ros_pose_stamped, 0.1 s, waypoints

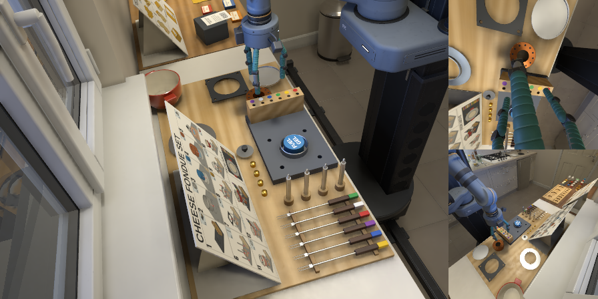R 439 27 951, 0 0 -100, -58 -81 0, 101. Base. Camera 694 929 1662, -7 -68 -73, -96 24 -13
pose: {position: {x: 0.4386, y: 0.0275, z: 0.9510}, orientation: {x: -0.952, y: 0.307, z: 0.000, w: 0.001}}
gripper: {position: 0.1009}
base: {forward: 0.0000, left: 0.0000, turn_left: 0.000}

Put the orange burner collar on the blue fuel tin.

pose: {position: {x: 0.4458, y: -0.0259, z: 0.9110}, orientation: {x: -0.943, y: 0.332, z: 0.000, w: 0.001}}
base: {forward: 0.0001, left: 0.0001, turn_left: 0.000}
